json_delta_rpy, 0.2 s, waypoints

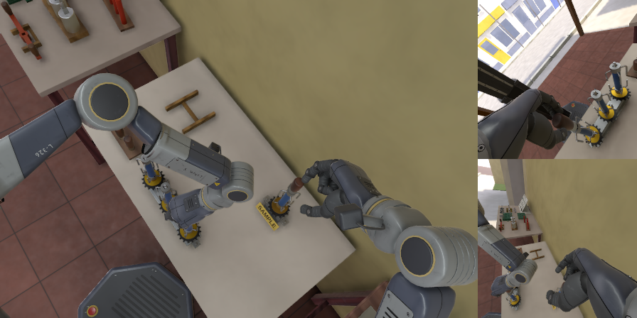R 475 -213 1391, -21 38 -90, 87 49 0, 24, tips 15 20 124, 15 74 125, 7 43 74, -10 40 66, -22 39 60. L 379 -9 1061, 0 0 -100, 78 -63 0, 27, tips 15 -26 124, 24 -68 126, 6 -68 125, -10 -43 56, -22 -42 51. Base. Camera 232 -172 1946, 37 15 -92, 59 -80 10

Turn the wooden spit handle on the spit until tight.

{"right": {"position": {"x": 0.7, "y": 0.2, "z": -0.2}, "rotation": {"roll": -0.1, "pitch": 0.0, "yaw": 0.0}, "thumb": {"thumb_x": 0.1, "thumb_y": 0.0, "thumb_z": 0.0}, "index": {"index_x": 0.0, "index_y": -1.0, "index_z": 0.0}, "middle": {"middle_x": -0.4, "middle_y": 0.5, "middle_z": -0.2}, "ring": {"ring_x": 0.0, "ring_y": 0.0, "ring_z": -0.1}, "little": {"little_x": 0.5, "little_y": 0.0, "little_z": -0.6}}, "left": {"position": {"x": 0.4, "y": 1.7, "z": -0.3}, "rotation": {"roll": -0.3, "pitch": -0.2, "yaw": 42.1}, "grip": 0.39, "thumb": {"thumb_x": 1.0, "thumb_y": 6.0, "thumb_z": 0.0}, "index": {"index_x": 0.0, "index_y": -6.0, "index_z": 0.0}, "middle": {"middle_x": 0.0, "middle_y": -4.3, "middle_z": 0.0}, "ring": {"ring_x": 0.0, "ring_y": 2.3, "ring_z": 7.5}, "little": {"little_x": -0.1, "little_y": 1.3, "little_z": 4.2}}, "base": {"forward": 0.1, "left": 0.2, "turn_left": 0.0}}
